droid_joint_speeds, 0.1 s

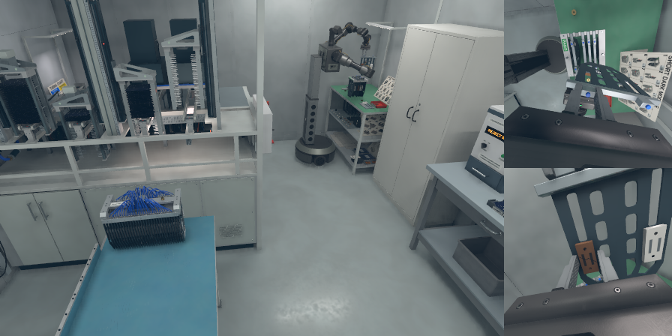R joints 66 35 -95 116 12 -7 -116, 505 43 396, 32 95 0, 95 -32 0, 35. L joints 134 3 -114 87 -72 44 65, 509 49 525, 0 1 -100, 95 -30 0, 23. Torso joints 943. Base. Camera -1267 -3737 1252, 8 86 -51, 99 -10 -1

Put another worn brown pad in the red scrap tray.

[0.00, 0.00, 0.00, 0.00, 0.00, 0.00, 0.00, 1.00, 0.00, 0.00, 0.00, 0.00, 0.00, 0.00, 0.00, 1.00, 0.000, 0.000, 0.000, 0.00]
